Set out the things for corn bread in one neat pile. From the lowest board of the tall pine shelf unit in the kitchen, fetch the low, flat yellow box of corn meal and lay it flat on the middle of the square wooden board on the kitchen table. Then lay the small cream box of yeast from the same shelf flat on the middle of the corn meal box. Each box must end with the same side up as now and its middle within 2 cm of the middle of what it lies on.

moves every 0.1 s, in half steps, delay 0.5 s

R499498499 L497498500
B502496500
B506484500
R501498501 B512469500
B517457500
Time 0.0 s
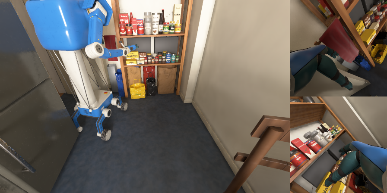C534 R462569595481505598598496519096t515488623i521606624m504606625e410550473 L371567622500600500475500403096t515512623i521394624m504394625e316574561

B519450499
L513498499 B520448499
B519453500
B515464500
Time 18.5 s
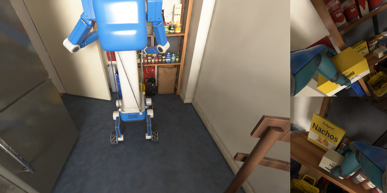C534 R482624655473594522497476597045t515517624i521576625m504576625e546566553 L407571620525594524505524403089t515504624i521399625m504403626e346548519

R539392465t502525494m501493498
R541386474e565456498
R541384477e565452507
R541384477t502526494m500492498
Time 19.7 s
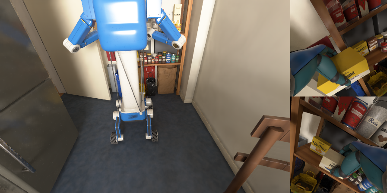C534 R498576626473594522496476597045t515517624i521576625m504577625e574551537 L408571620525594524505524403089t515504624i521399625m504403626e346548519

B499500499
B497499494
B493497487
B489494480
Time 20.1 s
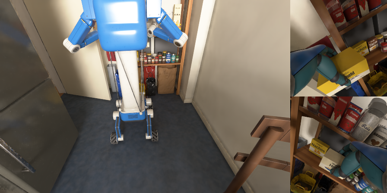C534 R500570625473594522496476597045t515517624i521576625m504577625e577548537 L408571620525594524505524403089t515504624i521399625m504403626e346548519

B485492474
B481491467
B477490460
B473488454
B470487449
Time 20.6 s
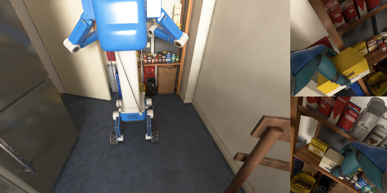C534 R502571623473594522497476597045t515517624i521576625m504577625e578548534 L410571620526594523503523403089t515504624i521399625m504403626e347548520

B467486443
R501496496 B464485437
B461483433
Lt503462499i499518503 B459482429
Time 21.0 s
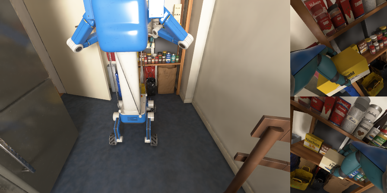C534 R519571609476594525508476597045t515517624i521576625m504577625e585548508 L427571616528594520492523403089t515504624i521399625m504403626e354548524

B457482425
B454481421
B452481418
B451480416
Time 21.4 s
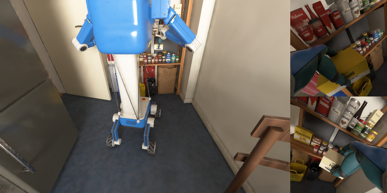C534 R542571584481594529525476594045t515517624i521576625m504577625e589548471 L452571606531594515476523406089t515504624i521399625m504403626e365548529

B451480415
B450480414
B449480413
B449479412
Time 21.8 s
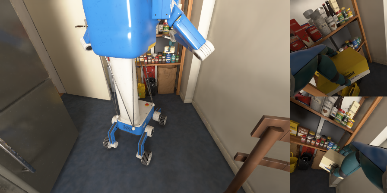C534 R564571546487594533545476586045t515517624i521576625m504577625e585548424 L482571588534594508455523414089t515504624i521398625m504403626e380548531

B450479414
B450480414
B451481416
B452481418
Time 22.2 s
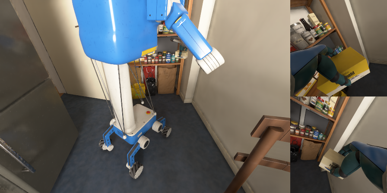C534 R578571498496594535565476572045t515517624i521576625m504577625e568548375 L509571559535594499435523428089t515504624i521398625m504403626e396548530

B454481421
B456481423
B458482427
B460483431
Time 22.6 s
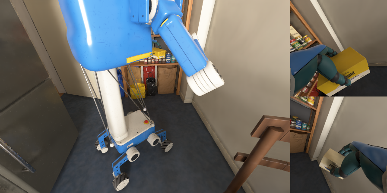C534 R580571448505594535581476553045t515517624i521576625m504577625e539548332 L528571524533594491419523446089t515504624i521398625m504403626e412548525

B464485437
B467486442
B469487447
B472488451
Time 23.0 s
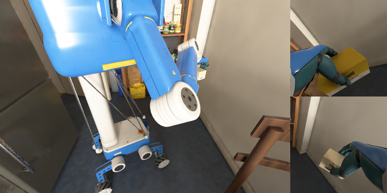C534 R570570403513594533591476533045t515517624i521576625m504577625e505548300 L538571490530594483409524467089t515504624i521398625m504403626e424548517

B476489458
B480491465
B484492472
B488494478
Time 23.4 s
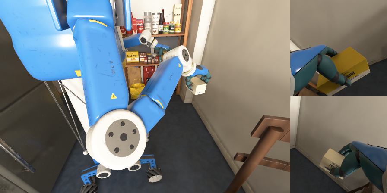C534 R555570371519594530596476516045t515517624i521576625m504577625e474548282 L539570462527594478404524484089t515504624i521398625m504403626e432548510

B492496485
B495498492
B498497497
B500491500
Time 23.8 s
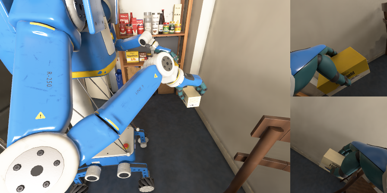C534 R543571351522594528597476504045t515517624i521576625m504577625e453548273 L537570443524594475403524495089t515504624i521398625m504403626e437548504

B501481501
B500469501
B500459501
Li499517503 B500450501
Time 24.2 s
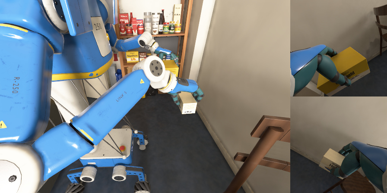C534 R538571345523594527597476501045t515517624i521576625m504577625e447548271 L536570437523594474403524499089t515504624i521398625m504403626e438548502

B500444500
B499438500
B500434501
B500432501
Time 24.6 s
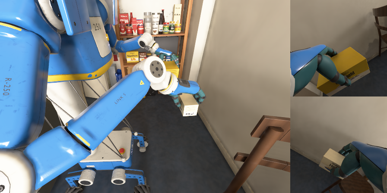C534 R538570338523594526597476501045t515517624i521576625m504577625e447548259 L537571430523594473403523499089t515504624i521398625m504403626e438548490

B500430500
B499430500
B500433501
B500437501
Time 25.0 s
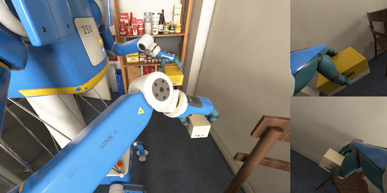C534 R539571315523594526597476501045t515517624i521576625m504577625e447548241 L537571408523594474403524499089t515504624i521398625m504403626e438549472

B500443500
B499450500
B500459500
B500469500
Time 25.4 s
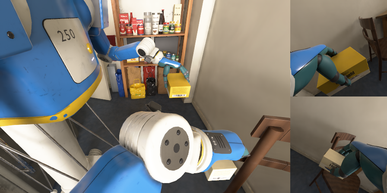C534 R539571283523594526597476501045t515517624i521576625m504577625e449548205 L537571375523594474403524498089t515504624i521398625m504403626e438548436

B500479500
B500489500
hold
hold
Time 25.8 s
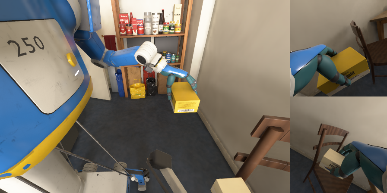C534 R539571259523594527597476501045t515517624i521576625m504577625e449548184 L537570352523594474403524498089t515504624i521398625m504403626e438548415

hold
hold
hold
hold
